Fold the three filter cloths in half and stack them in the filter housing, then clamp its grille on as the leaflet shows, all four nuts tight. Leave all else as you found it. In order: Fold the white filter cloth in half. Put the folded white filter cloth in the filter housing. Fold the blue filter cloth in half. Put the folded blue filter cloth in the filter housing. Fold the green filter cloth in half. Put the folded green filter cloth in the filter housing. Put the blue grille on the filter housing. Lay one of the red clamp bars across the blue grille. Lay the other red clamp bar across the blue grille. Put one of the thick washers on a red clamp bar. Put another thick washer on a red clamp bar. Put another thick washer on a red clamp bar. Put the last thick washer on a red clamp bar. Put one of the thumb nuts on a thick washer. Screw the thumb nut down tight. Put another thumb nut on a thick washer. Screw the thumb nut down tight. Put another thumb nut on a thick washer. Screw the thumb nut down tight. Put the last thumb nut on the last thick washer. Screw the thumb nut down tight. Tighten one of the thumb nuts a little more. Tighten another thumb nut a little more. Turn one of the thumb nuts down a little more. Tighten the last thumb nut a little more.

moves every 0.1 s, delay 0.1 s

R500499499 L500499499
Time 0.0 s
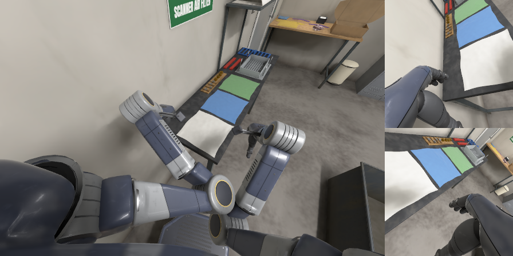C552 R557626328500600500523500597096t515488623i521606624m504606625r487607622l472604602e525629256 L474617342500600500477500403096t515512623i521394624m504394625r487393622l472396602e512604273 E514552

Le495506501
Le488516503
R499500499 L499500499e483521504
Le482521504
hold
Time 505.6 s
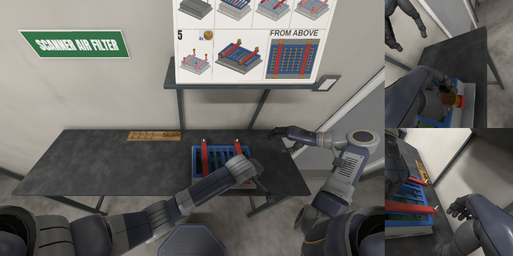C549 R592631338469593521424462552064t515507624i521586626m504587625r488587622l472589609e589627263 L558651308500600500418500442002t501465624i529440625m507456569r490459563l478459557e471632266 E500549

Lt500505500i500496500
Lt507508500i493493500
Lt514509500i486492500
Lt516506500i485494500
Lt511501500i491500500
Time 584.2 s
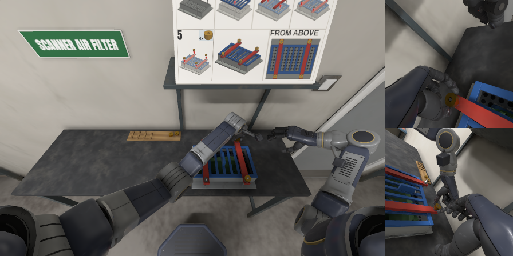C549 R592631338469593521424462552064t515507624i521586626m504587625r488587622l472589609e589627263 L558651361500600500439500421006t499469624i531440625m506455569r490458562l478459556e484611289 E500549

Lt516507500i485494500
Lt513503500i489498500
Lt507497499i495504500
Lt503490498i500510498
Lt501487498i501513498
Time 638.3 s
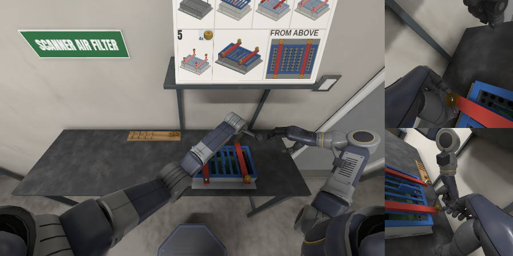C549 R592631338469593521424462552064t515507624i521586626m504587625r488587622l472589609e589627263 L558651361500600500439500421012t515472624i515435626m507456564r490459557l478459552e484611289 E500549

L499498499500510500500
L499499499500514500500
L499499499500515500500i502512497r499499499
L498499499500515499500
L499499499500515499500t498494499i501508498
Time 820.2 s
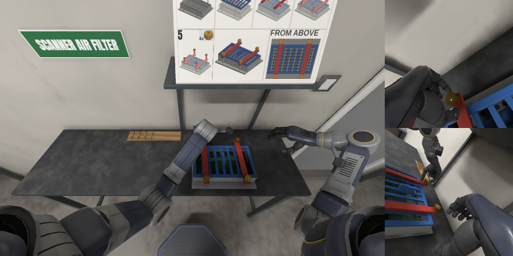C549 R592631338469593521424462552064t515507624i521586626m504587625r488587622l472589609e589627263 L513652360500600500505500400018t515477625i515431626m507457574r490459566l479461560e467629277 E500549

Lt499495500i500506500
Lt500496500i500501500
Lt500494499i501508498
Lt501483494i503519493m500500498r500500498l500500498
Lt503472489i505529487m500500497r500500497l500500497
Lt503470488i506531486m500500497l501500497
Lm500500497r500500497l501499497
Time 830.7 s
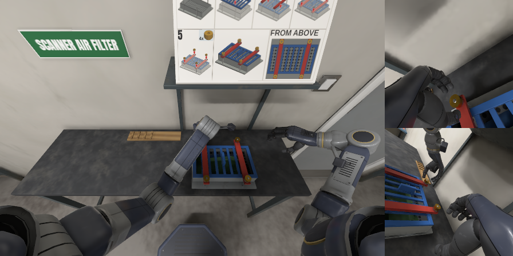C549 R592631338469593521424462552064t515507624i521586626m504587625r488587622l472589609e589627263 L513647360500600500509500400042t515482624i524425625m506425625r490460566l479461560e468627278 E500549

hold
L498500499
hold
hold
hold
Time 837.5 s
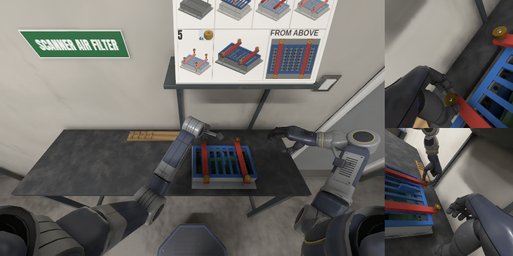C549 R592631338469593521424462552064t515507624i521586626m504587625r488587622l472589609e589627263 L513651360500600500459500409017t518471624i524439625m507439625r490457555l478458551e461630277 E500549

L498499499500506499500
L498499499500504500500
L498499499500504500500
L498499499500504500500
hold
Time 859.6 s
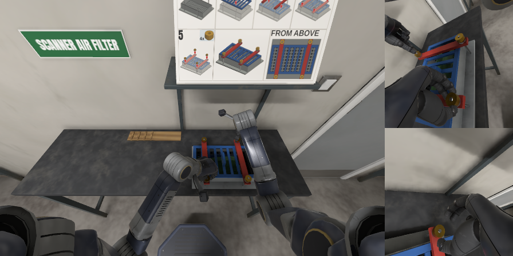C549 R559644361500600500562500579043t515518624i524575625m506576625r490540566l479539560e565631276 L514651308500600500414500448016t513471624i525439625m505441625r490457556l478458550e452640243 E500549

L500499499500508500500
L500499499500509500500
L500499498500509500500t505468487m500511494
L500499498500509500500
L500499498500508500500e510499503
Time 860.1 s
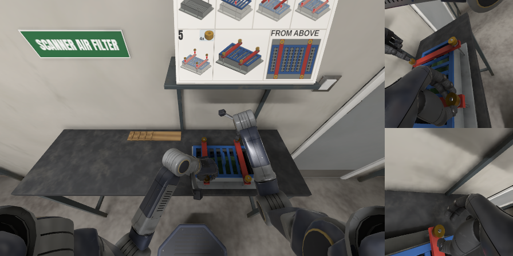C549 R559644361500600500562500579043t515518624i524575625m506576625r490540566l479539560e565631276 L514651308500600501407500464016t513471624i525439625m505441625r490457556l478458550e454639245 E500549

L500499498500508500500
L500499498500509500500
L500499498500508500500
L500499498500505500500
hold
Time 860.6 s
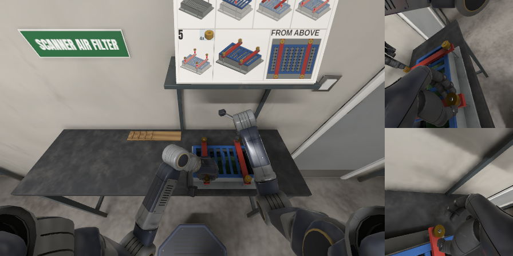C549 R559643361500600500562500579043t515518624i524575625m506576625r490540566l479539560e565631276 L514651308500600501403500476017t513471624i525439625m506441625r490457556l478458550e458639246 E500549

hold
Lt504476492i496515495m500508497
Lt501491498i499505499m500503499
Lt500501500i500499500m500499500
Lt500502500i501498500m500498500
Lt500503499i501497499m500497499
Lt500503500i500496500m500496500
Lt501509500i500490500m500487500r500502504l500501503
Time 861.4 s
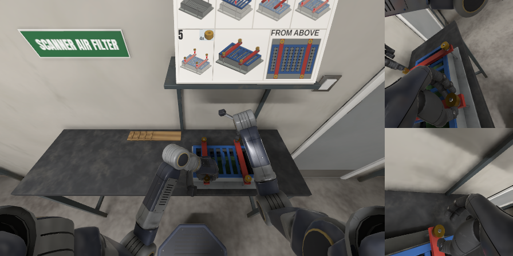C549 R559643361500600500562500579043t515518624i524575625m506576625r490540566l479539560e565631276 L514651308500600500403500477024t513475624i525435625m506438625r490457556l478458550e458639247 E500549

Lt501506500i499491500m500489500r500501504
Lt501503500i499494500r500502507l501502506
Lt501500500m501498500r500501504l501501503
Lr500500503
Lr500500502l500500502
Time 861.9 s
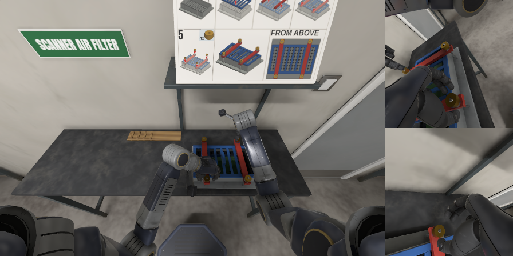C549 R559643361500600500562500579043t515518624i524575625m506576625r490540566l479539560e565631276 L514651308500600500403500477040t514481624i524426625m506426625r490459563l479460556e458639247 E500549

Lr500500502
Lr500500502
Lr500500502l500500502
Lr500501501
hold
R499499499500499500500 L500499499500499500500
R499500499500493500500t501505500i500497500m500498500l500500499 L499499499500493500500
R500500499500487500500t500502500i500499500m500499500l501500500e507501493 L499500499500487500500
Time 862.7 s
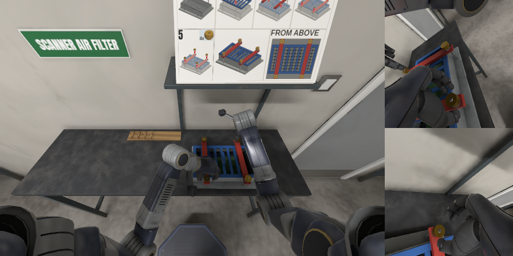C549 R559643361500600500561500579043t515518624i524575625m506576625r490540566l479539560e565631276 L514651308500600500403500476040t515481624i524426625m507426625r490460566l478461559e458639247 E500549

R500500499501484500500t501505500i500497500m500497500r500500499l500500499 L499500499500484500500
R499500499501483500500t500499500i500501500m500500501r500500501l500500501 L500499498500484500500
R498501498500483500500i500501500m500501500r500500501 L500499498500484500500
R499500498500483500500m500501500 L499500499500483500500
R500500499500483500500 L499500500500483500500
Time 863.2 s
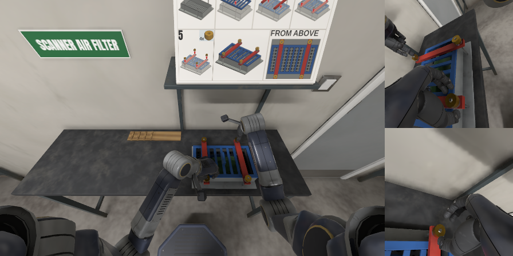C549 R558644361500600500533500594039t515520624i524574625m506574625r490540567l479539560e568633271 L514651308500600500415500447040t515481624i524426625m507426625r490460566l478461559e452640243 E500549

R500500499500483500500l500500499 L499500499500484500500
R499501499500483501500 L499499499501484500500
R499501499501484501500 L499499499501483500500
R499500499501484500500 L499500499500483500500
R500500499500483500500 L499500499500484500500
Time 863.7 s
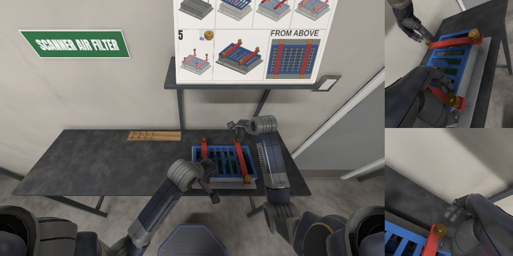C549 R558645361500600500505500600039t515520624i524574625m506574625r490540567l478539559e570633269 L514651308500600500433500425040t515481624i524426626m507426625r490460566l478461559e449640242 E500549

R500500499500483500500 L500500499500484500500
R499500499500483500500 L500499499500484500500
R499501499500483500500 L499499499500484500500
R499501498500483500500 L499500498500483500500
R499500498500484500500 L499500498500483500500
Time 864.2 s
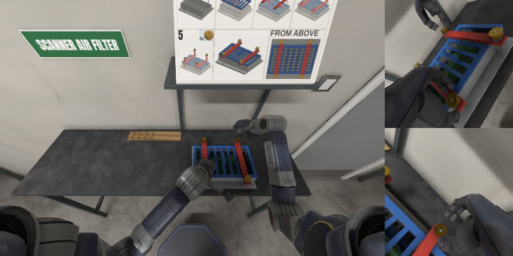C549 R558646361500600500470500595039t515520624i524574625m506574625r490540567l478539559e574632270 L514651308500600500462500407040t515481624i524426625m507426625r490460566l478461559e450640243 E500549

R499500499500484500500 L499499499500484500500
R499501499500483501500e511494505 L499499499500484500500
R499501499500483501500 L499500499500484500500
R500502499500487500500 L500500499500485500500
R499504499501490500500 L499500499500485501500
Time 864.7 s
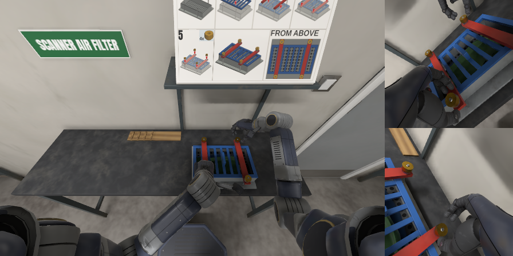C549 R558646361500600500442500581039t515520624i524574625m506574625r490540567l478539559e578629273 L514651308501600500492500400040t515481624i524426625m507426625r490460566l478461559e455639244 E500549

R499506498500491500500 L499500499500485500500
R499506499500491500500 L499501499500486500500
R499505499500491500500 L499500499500486500500e514498498
R499505499500491500500 L499500499500486500500
R499506499500491500500 L499500498500486500500
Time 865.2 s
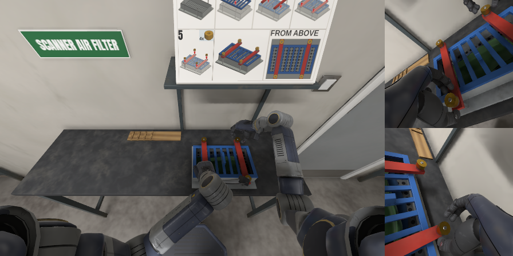C549 R558650361500600500429500570039t515520624i524574625m506574625r490540567l478539559e579628275 L514652308501600500520500402040t515481624i524426625m507426625r490460566l478461559e462638244 E500549

R499506499500492500500 L499500499500487500500
R499503499500495500500 L499500499500492500500
hold
hold
hold
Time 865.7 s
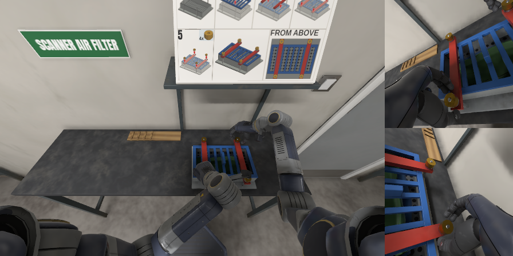C549 R558652361500600500422500563039t515520624i524574625m506574625r490540567l478539559e580627275 L514652308500600500535500406040t515481624i524426625m507426625r490460566l478461559e465637244 E500549

hold
R498499499
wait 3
Rt500505500i500495500m500495500 Lt500495500i500506500m500505500
L498500498
Ri500495500m500495500 Li500506500m500505500
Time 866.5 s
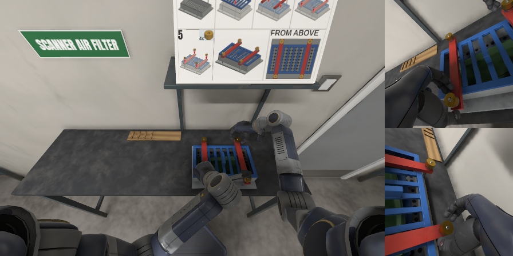C549 R558652361500600500422500563034t515522624i524572625m506572625r490540567l478539559e580627275 L514652308500600500535500406035t515479624i524429626m507429625r490460566l478461559e465638244 E500549

Rt500503500i500495500m500495500 Lt500496500i500506500m500505500
Rt500503500i500495500m500495500 Li500506500m500505500
Rt500504500i500495500m500495500 Lt500497500i500506500m500505500
Rt500499500i500495500m500495500 Lt500496500i500506500m500505500
Ri500495500m500495500 Lt500501500i499501499m500505500
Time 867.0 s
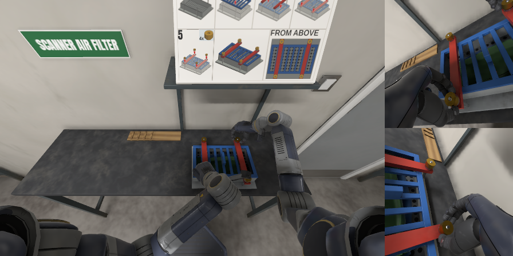C549 R558652361500600500422500563024t515526624i524565625m506565625r490540567l478539559e580627276 L513652308500600500535500406024t515475624i524436626m507436625r490460566l478461559e464638244 E500549

Rt500501500i500499500m500499500 Li499500499m500502500
Rt501515497i499494498m500495497r500500498l501500499 Lt501487497i498509498m499505498r500500499l501500499
Rt502527492i498489496m499489495r500500497l501500497 Lt503475493i498515496m499510495r500500497l501500497
Rt503534486i497484493m499485492r500500497 Lt503475493m499510495
Rt503532487r500500497l501500497 Li498516495m500511495r500500497l501500497
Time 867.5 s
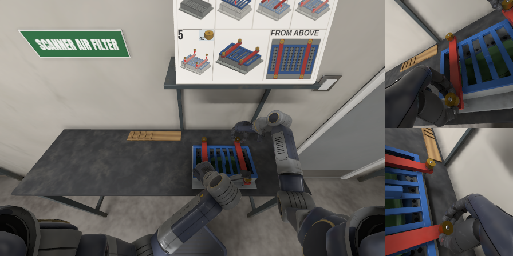C549 R558652361500600500422500563019t515527624i524562625m506562625r490540565l479539558e580627275 L513652308500600500535500406019t514473624i524438626m506439625r490460565l479461558e464638244 E500549

R499499499500504500500t504533487i497483493m500483492r500500497 L499499499500503500500r500500497
R499499499500507500500m500484493r500500497l500500498 L499499499500507500500t503477492l500500498
R499499499501508500500r500500497l500500498 L500499499500509500500t503473490i496517493m499512494r500500497l500500498
R499499499501508500500 L500499499500509500500t503470488i495519492m499513494l500500498
R499499499500509500500t503530488i498486495m498485493r500501497l500501498 L500499499500509500500t504467486i495520491m499514493r500499497l500499498
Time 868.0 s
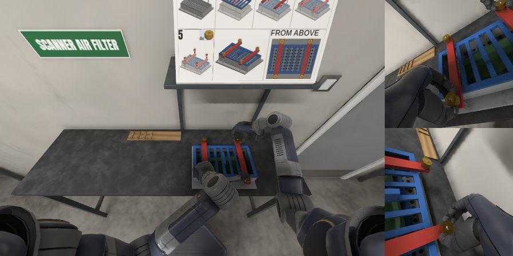C549 R558652361499600500428500569018t515528624i524561625m507562625r490540560l479539554e579628274 L513652308500600500527500404018t515472624i525439626m507440625r490460560l479460554e463638244 E500549

R500499500500509500500t503524492i498489497m499487495l500501498 L500499499500509500500t503468487l500499498
R500499500500508499500i498490497 L500499499500508500500m499513494
R500499500500508499500t505527491i497489496m499486494r499501498l500501499 L500499499500508500500i497522491r499499499l500499499
R500499500500509500500t506530489i497487495m498483492 L500499499500509499500
R501499500500509500500t507533486i497486494m498482491r500501499l500501499 L501499499500509499500
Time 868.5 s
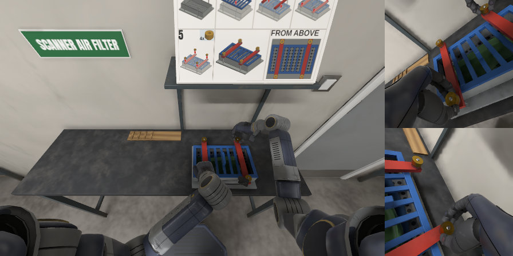C549 R558652361500600500441500581018t513528624i524560625m506562626r490541557l479541552e576631271 L513652308500600500510500400017t517472624i522437626m506441624r490459557l478459552e458639244 E500549

R502499500501509500500r500502499 L501499499500509500500t499468486r500498499
R502499500501509500500i498487495 L501499499500508500500
L501499498500505500500
Lt498468487m499511495
hold
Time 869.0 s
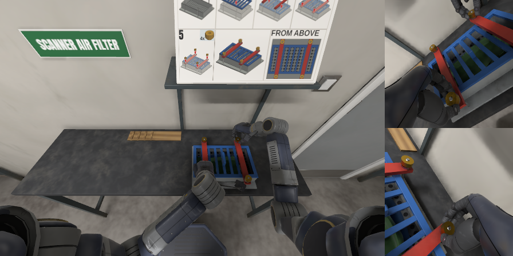C549 R558652361499600500451500587016t512529624i524559625m503562625r490543556l478542551e575632269 L514652308500600500498500400017t518471624i522437626m506441624r490457556l478459551e456639243 E500549

hold
R500499499500500500500 Lt497469487i499523491
hold
hold
hold
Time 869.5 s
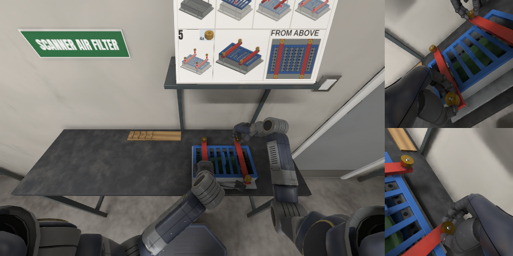C549 R558652361499600500451500587016t513529624i524559625m503562625r490543556l478542551e575632269 L513652308500600500497500400016t513471624i525438626m506441625r490457556l478459551e456639243 E500549

Rt508532487i497485494m502483492 Lt504470488i495520492m500513494
hold
hold
R499499498 Lt506470488
Rt507531488
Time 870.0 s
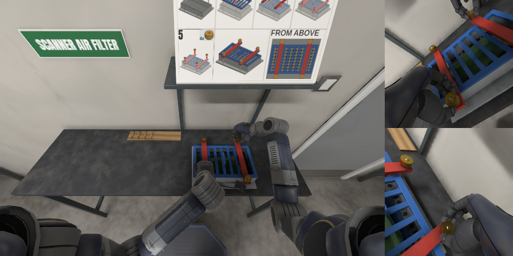C549 R558652361499600500451499587016t514529624i526559625m505562625r490543556l478542551e574632269 L513652308500600500497500400016t511471623i527440626m507440625r490457556l478459551e456639243 E500549

Rt503515496i497493498m501492497 Lt507470488i493520492
Rt500499500i500501500m500499500
Rt500498500i500501500m500501500 Lt508469488i494521491
Rt501498500i500503500m500502500
Rt501497500i500503500m500503500
Rt501493500i500510500m500508499r500498502l500499502
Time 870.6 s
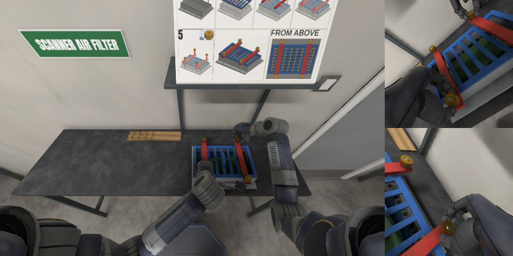C549 R558652360499600500451500587022t513526624i525562625m505565626r490543556l478542551e574632269 L514652308500600500497500400017t511471624i523438626m507440625r490457556l478459551e456639243 E500549

Rt501493500i499512500m501511499r500499504l500499503 Lt509469487
Rm501507499r500497505l501497504
Rr500499506l501499505
Ri499501500 Lt510469487
Rr500501503l500500503
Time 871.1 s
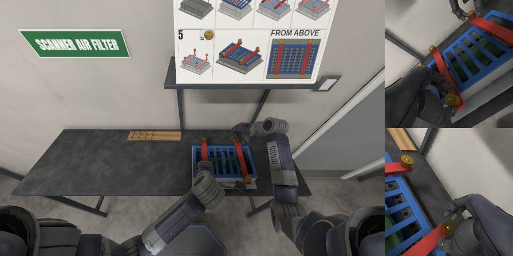C549 R558652360499600500451500587040t515519624i525574625m506575625r490540561l479539555e574632269 L514652308500600500497500400017t511471624i523438626m507440625r490457556l478459551e456639243 E500549

Rr500500502
Rr500500502l500500502
hold
hold
L500499498500503500500
L500499498500506500500t511469487i497523490
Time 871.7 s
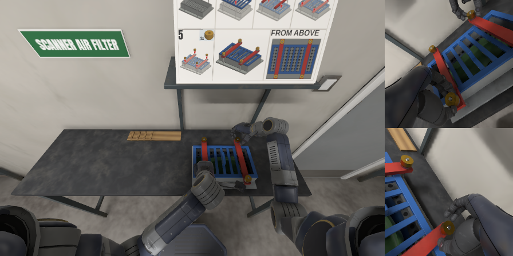C549 R558652360499600500451500587041t515519624i524574625m506575625r490541566l478539559e574632269 L514652308500600500495500400017t512471624i523438626m506440625r490457556l478459551e455639243 E500549

L500499498500507500500
L500499498500508500500
L500500498500508500500
L500500498500508500500
L500499498500507500500t506468487m499511494
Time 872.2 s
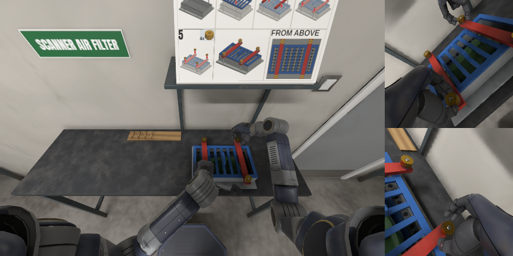C549 R558652360499600500451500587041t515519624i524574625m506575625r490541566l478539559e575632269 L514652308500600500481500402017t516472624i519437626m506442625r490457556l478459551e453640243 E500549

L501499498500507500500
L501500498500508500500
L501499498500507499500t504468487m500509496
L501499498500504499500
Lt502469487i502525490
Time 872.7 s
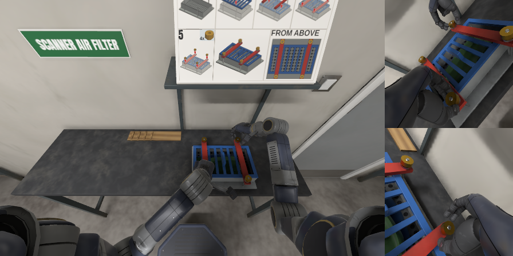C549 R558652360499600500451500587041t515519624i524574625m506575625r490541566l478539559e575632269 L514652308500600500468500405017t517472624i518437626m505442624r490457556l478459551e451640242 E500549

hold
Lt501468487i497524490
L501499499t506469488i489519492
L500499499t508470488i491521491m501506497
Lt509470488i496524489m501506497
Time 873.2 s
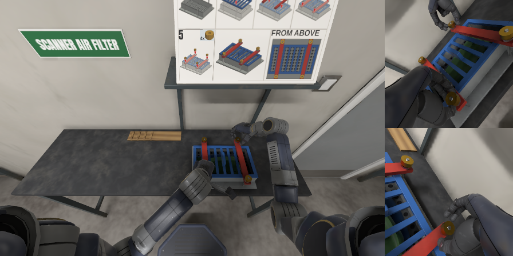C549 R558652361499600500451500587041t515519624i524574625m506575625r490541566l478539559e575632269 L513652308500600500468500405014t511470623i524438626m505444624r490457556l478459551e450640242 E500549

hold
hold
L500500499
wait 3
Lt509470488i496525489m500505498
Lt505483495i498515495m500503499
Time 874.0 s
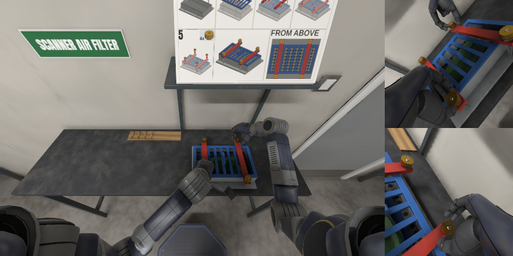C549 R558652361499600500451500587041t515519624i524574625m506575625r490541566l478539559e575632269 L513652308501600500468501405014t512470623i524438626m506444624r490457556l478459551e450640242 E500549

Lt500498500i502502500m500501500
Lt499501500i504499500m500498500
Lt499502499i501498499m500496500
Lt500503499i500498499m500495500
Lt501506500i501494500m500490501r500501502l500500502
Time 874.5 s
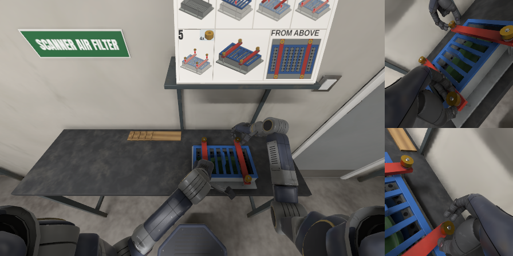C549 R558652361499600500451500587041t515519624i524574625m506575625r490541566l478539559e574632269 L513652309501600500468501405020t512473623i523434626m505442624r490457556l478459551e450640242 E500549

Lt502509501i500492500m501484501
Lt502505501r500502506l501502505
Lt502501501m501494501r500501504l500501503
Lt501499500i500500499l501502505
Li500501500m500501500r500500502l501501503
